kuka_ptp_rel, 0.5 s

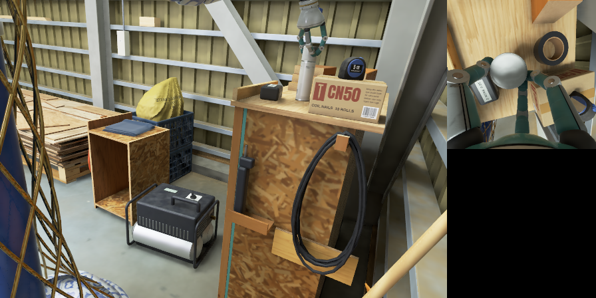R joints 53 10 -29 24 130 34 -108, 733 -575 1199, 33 -20 -92, -59 -81 -3, 35, tips 0 -58 146, 8 7 147, -6 6 146. Torso joints 896. Camera -381 -831 1201, 83 44 -34, 49 -87 8

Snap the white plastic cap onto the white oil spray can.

PTP_REL {A1 -0.13, A2 0.01, A3 0.07, A4 0.06, A5 0.06, A6 0.05, A7 -0.06}
GRIP(50.2)
SET_thumb({thumb_x 0.0, thumb_y -15.9, thumb_z 2.0})
SET_index({index_x 16.4, index_y 8.7, index_z 2.1})
SET_middle({middle_x -11.3, middle_y 12.3, middle_z 0.3})
